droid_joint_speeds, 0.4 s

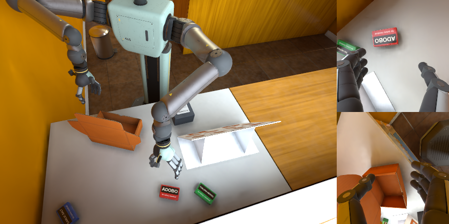R joints 121 39 -114 130 -69 3 3, 460 -151 950, 21 5 -98, -97 9 -21, 75, tips 0 -47 145, 23 46 147, 0 46 147, -23 46 147. L joints 108 41 -122 85 -65 -6 -139, 674 352 894, 33 19 -92, -2 -98 -21, 110, tips 0 65 145, 23 -63 147, 0 -62 147, -23 -63 147. Torso joints 676. Base. Camera 921 417 1713, -55 -15 -82, -32 95 4

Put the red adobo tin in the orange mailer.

[0.00, 0.00, 0.00, 0.01, 0.00, 0.00, 0.00, 0.40, 0.000, 0.000, 0.000, 0.000, 0.000, 0.000, 0.000, 0.000, 0.000, 0.000, 0.000, 0.000, -0.22, -0.02, 0.07, -0.76, 0.37, 0.41, -0.15, 0.13, 0.000, 0.000, 0.000, 0.000, 0.000, 0.000, 0.000, 0.000, 0.000, 0.000, 0.000, 0.000, -0.001, 0.000, 0.000, 0.000]
